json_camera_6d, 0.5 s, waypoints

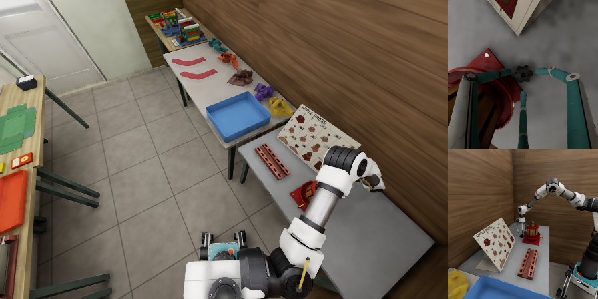R 675 246 1001, 1 52 85, 81 50 -31, 64, tips 0 -38 200, 33 19 199, -33 19 200. Base. Camera 1047, -1 -52 -85
{"arm": {"position": [0.675, 0.246, 1.001], "rotation": [0.584, -0.696, 0.418, 0.811, 0.495, -0.310], "gripper": 0.064, "thumb": [0.000, -0.038, 0.200], "index": [0.033, 0.019, 0.199], "middle": [-0.033, 0.019, 0.200]}, "base": [0.000, 0.000, 0.000]}

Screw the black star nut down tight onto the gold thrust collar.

{"arm": {"position": [0.676, 0.265, 1.035], "rotation": [0.584, -0.696, 0.417, 0.811, 0.495, -0.310], "gripper": 0.064, "thumb": [0.000, -0.038, 0.200], "index": [0.034, 0.019, 0.199], "middle": [-0.033, 0.019, 0.200]}, "base": [0.000, 0.000, 0.000]}
